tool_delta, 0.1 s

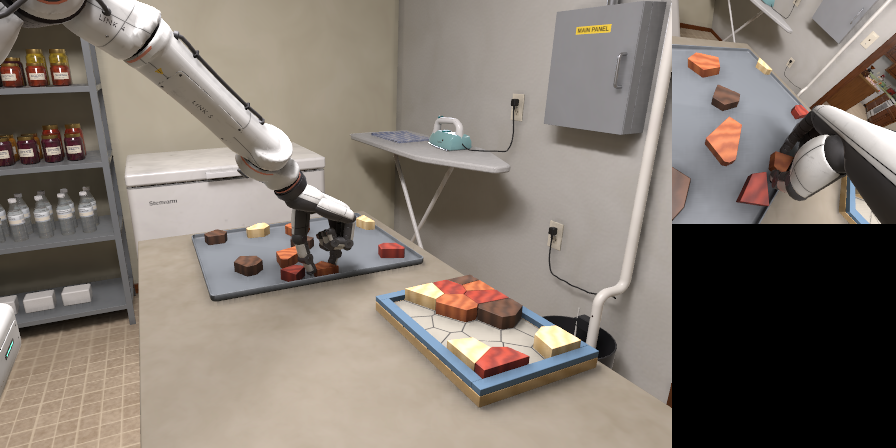R -38 409 959, 0 100 0, 79 0 61, 17, tips 22 40 176, 22 95 178, 9 62 103, -14 57 91, -30 56 82. Base. Camera 1283, -1 32 95, 100 2 0

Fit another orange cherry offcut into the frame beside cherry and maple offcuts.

R499500497500500500484t500504499i500497499m500500495r500500496l501500497 B500500500
